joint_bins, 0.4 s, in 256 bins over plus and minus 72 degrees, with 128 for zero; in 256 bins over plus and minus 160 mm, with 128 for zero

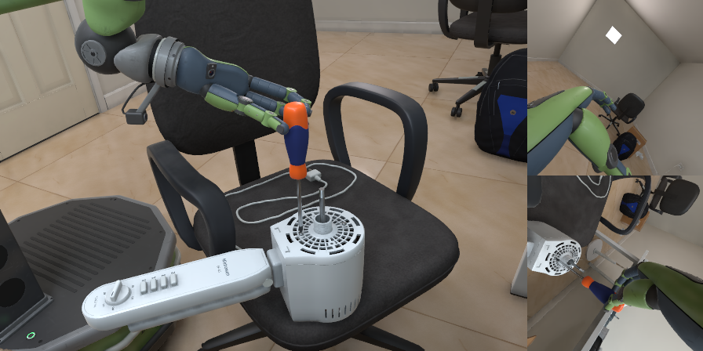R joints 97 56 -10 128 -34 -97 -97, -9 -733 773, -26 -94 -23, 94 -20 -26, 23, tips 26 47 145, 24 87 145, 6 84 146. L joints -21 51 0 139 -4 -83 56, 533 -86 1014, 38 -88 -27, -92 -36 -12, 118, tips 15 27 141, 23 -110 144, 6 -110 144. Torso joints 525. Camera -432 -980 987, 72 47 -52, 50 -86 -10

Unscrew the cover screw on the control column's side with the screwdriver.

130 130 119 119 104 129 130 19 128 128 128 128 128 128 128 128 128 128 128 128 128 128 128 128 255 128 128 128 128 128 128 128 128 128 128
